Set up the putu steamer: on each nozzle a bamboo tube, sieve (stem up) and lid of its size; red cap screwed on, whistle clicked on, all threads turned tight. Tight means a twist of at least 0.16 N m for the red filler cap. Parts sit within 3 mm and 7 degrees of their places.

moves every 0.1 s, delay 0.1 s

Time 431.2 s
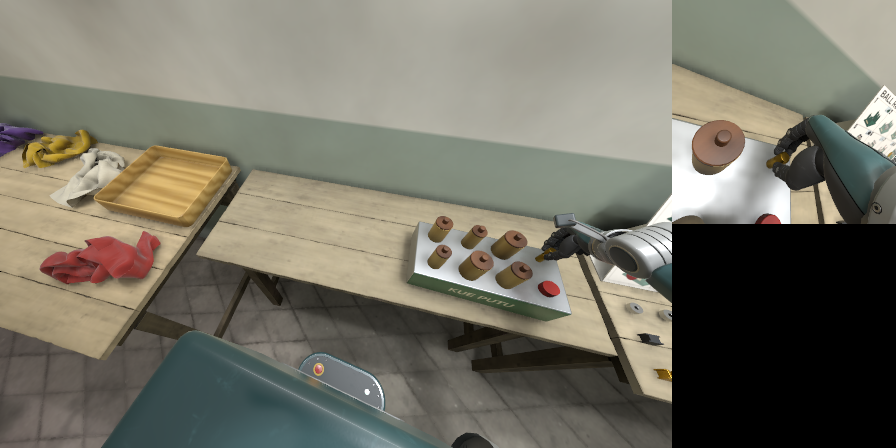C555 R634625315501600501559498581009t516534624i524557625m506557624r490543556l478542551e623562213

R499497499e500496499
R498496499e500496499
Re501495499
hold
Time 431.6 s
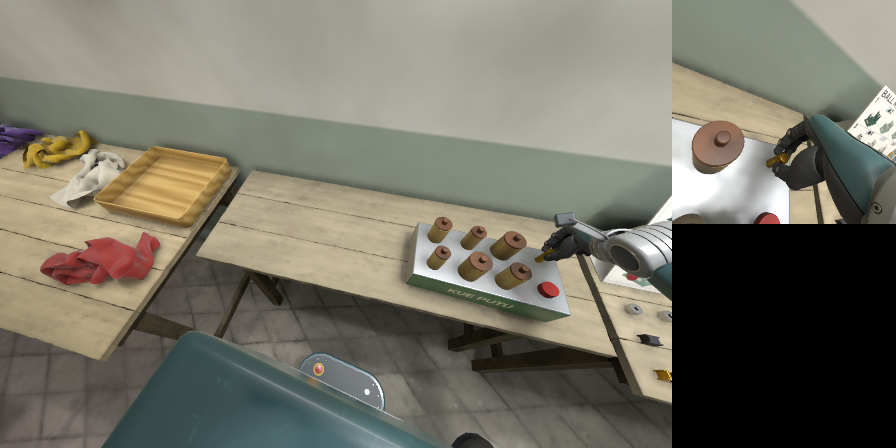C555 R633625314500600500559500581009t516533624i524557626m506557625r490543556l478542551e622562212

R499497499t501519493i498491496
Rt502521493i498490496
Rt501517495i498492497m499491497
R499498499500497500500t500506498i499497499m500497499
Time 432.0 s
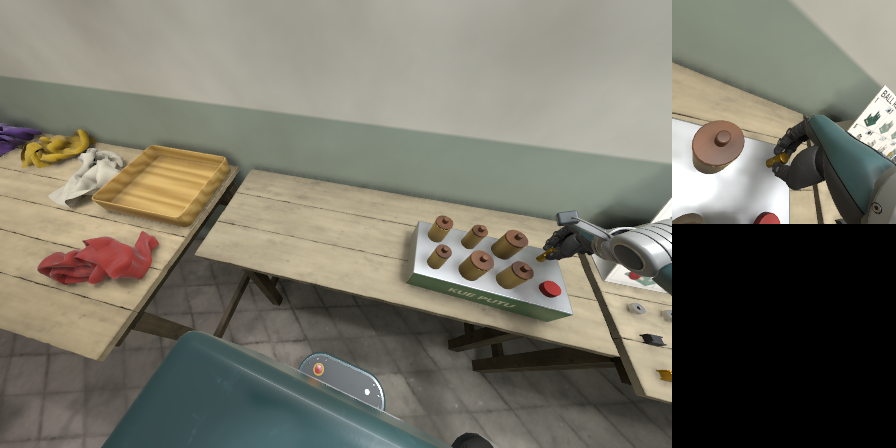C555 R633623314500600500559500581009t516533624i525557625m506557625r490543556l478542551e622560212

R499499500500495499500t500499500i500501500m500501500
R499500499500496499500i500501500
R499500499500498500500t500499500i500502500m500502500
Rt499498500i499502500m500503500
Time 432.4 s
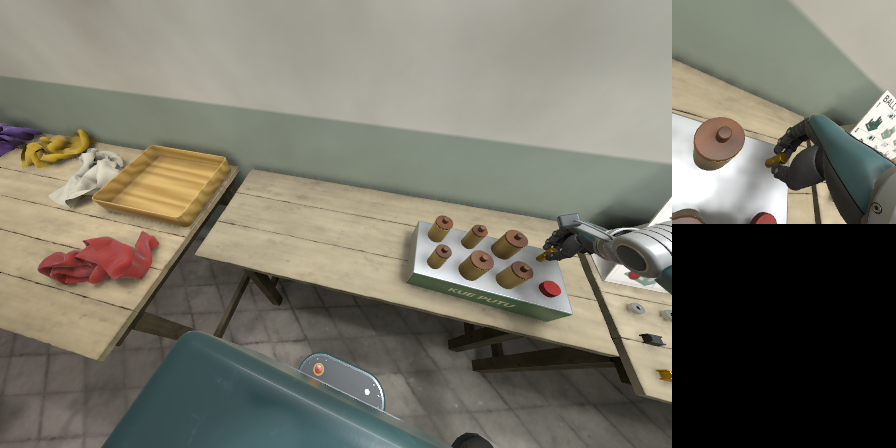C555 R633623314501600500555499584013t516531625i525559626m506559625r490543556l478542551e622560212

R499498500t499495500i500507500m500507500r500499501l500499501
R498488500t499492499i499510499m500509500r500499502l500500503
R496477498t499499500i500503500m500502500r500498506l500499504
R492465493500501500500t500496500i499505500m500505500r500499504l501497504
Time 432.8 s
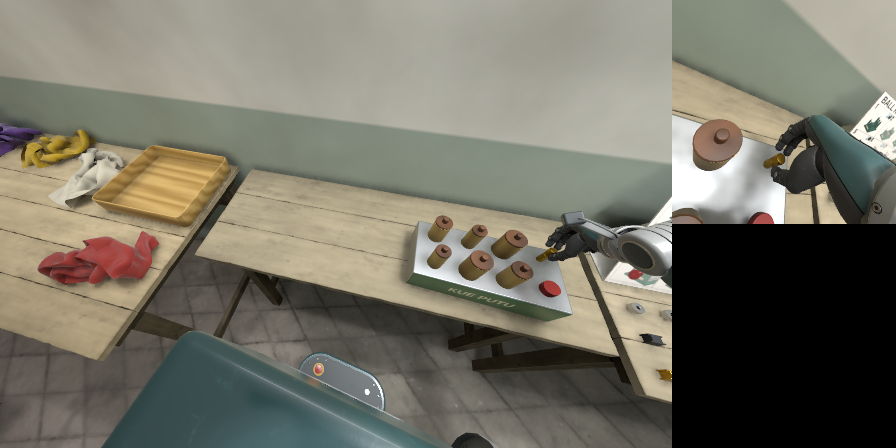C555 R633619314500600500555500584027t515525624i524567625m506567625r490542558l478541554e622559211

R488458488t500492500i500508500m500509500r500497504l501498505
R484455485500502500500t500488500i500512500m500513500r500498503
R482455484499502500500t500491500m500510500r500499503
R482456483499502500500i500505500l500500502
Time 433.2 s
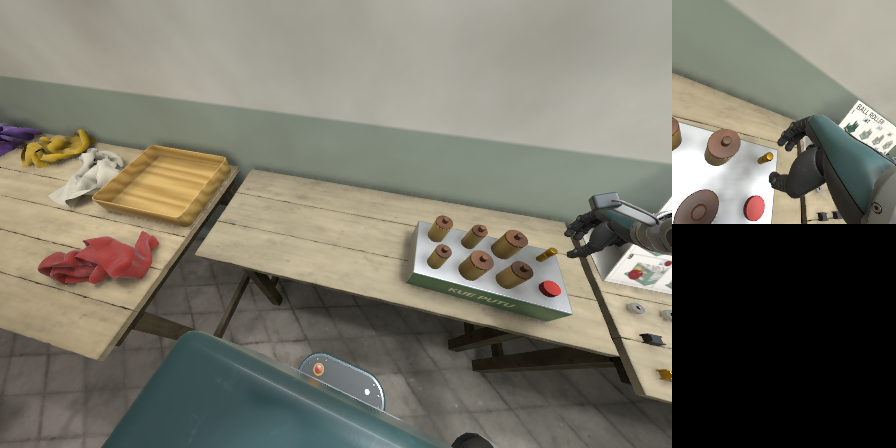C555 R627601309501600500557499582047t515516624i524577626m506578625r490539563l479539558e621555206

R482459483499502500500r500501502
R484467484
R486477487500501500500
R491488492r500500501
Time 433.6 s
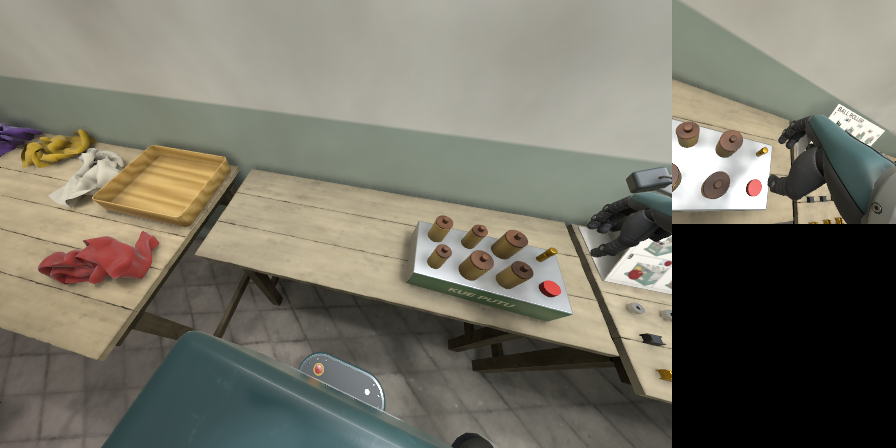C555 R621588302501600500559500581050t515514624i524579626m506580625r490540565l478539560e621553202

hold
hold
R499500500
hold
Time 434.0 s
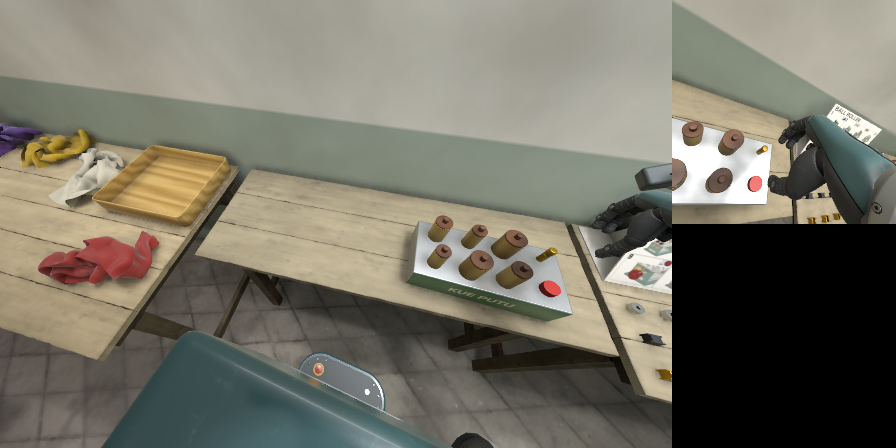C555 R621587302501600500559500581050t515514624i524579626m506580625r490540566l478539560e620553202

hold
hold
hold
hold
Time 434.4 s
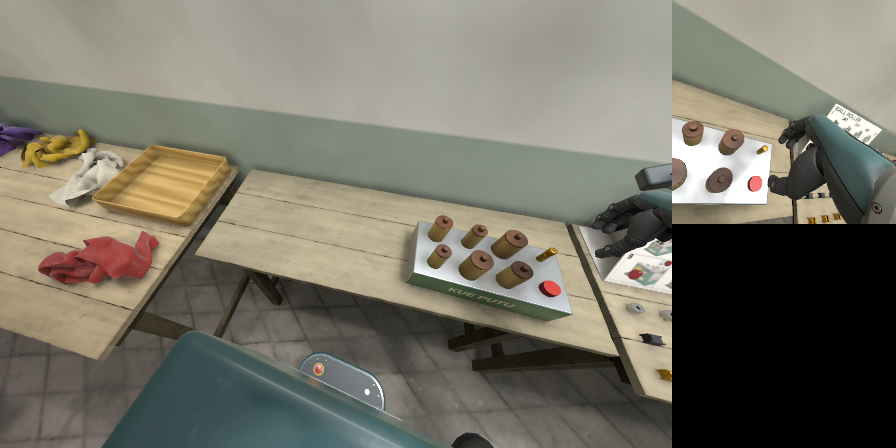C555 R621587302501600500559500581050t515514624i524579626m506580625r490540566l478539560e620553202

hold
hold
